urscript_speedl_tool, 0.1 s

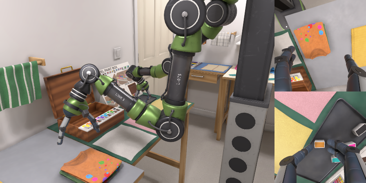R 30 603 1454, 0 100 0, -100 0 -8, 37, tips 0 -28 146, 12 27 147, -12 27 147. L -232 431 716, 0 100 0, -80 0 -60, 126, tips 0 75 145, 12 -74 147, -12 -74 147. Base. Camera 640, -1 34 94, 100 2 0

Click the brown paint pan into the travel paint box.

speedl(in_tool([-0.007, -0.005, 0.027, 0.00, 0.00, 0.00]), a=5) # right
rq_move(179) # right
set_thumb([0.000, 0.000, 0.000]) # right
set_index([0.000, 0.000, 0.000]) # right
set_middle([0.000, 0.000, 0.000]) # right
speedl(in_tool([0.000, 0.000, 0.000, 0.00, 0.00, 0.00]), a=5) # left
rq_move(0) # left
set_thumb([0.000, 0.000, 0.000]) # left
set_index([0.000, 0.000, 0.000]) # left
set_middle([0.000, 0.000, 0.000]) # left
set_base([0.000, 0.000, 0.00])
